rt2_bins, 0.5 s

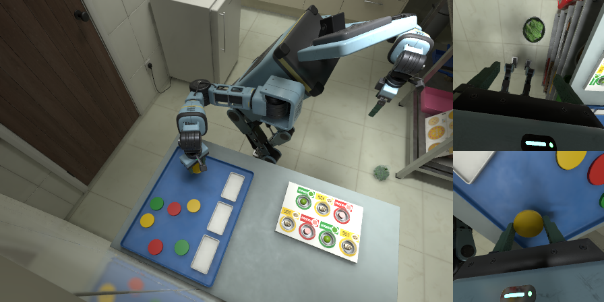R -103 -593 93, -1 -1 -100, -28 -96 1, 57. L 431 -23 255, 0 0 -100, 0 -100 0, 110. Base. Camera 248 -914 1009, -27 43 -86, 85 52 0

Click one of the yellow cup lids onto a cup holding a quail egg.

0 223 134 129 128 128 128 143 128 128 128 128 128 128 0 128 128 128
